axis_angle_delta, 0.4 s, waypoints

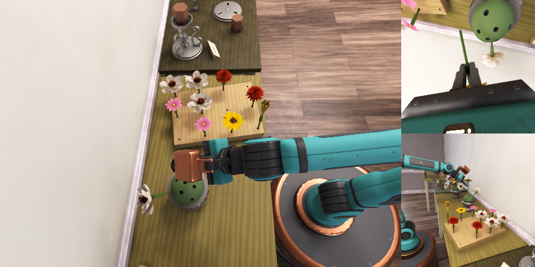R 610 90 269, 79 -2 -61, -29 87 -40, 10. Base. Camera 484 285 888, 18 -42 -89, -97 -22 -9

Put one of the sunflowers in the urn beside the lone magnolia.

position: 2.9 9.9 -1.7; rotation: -0.74 0.14 0.66 6.3; gripper: 0.0
base: 0.0 0.0 0.0
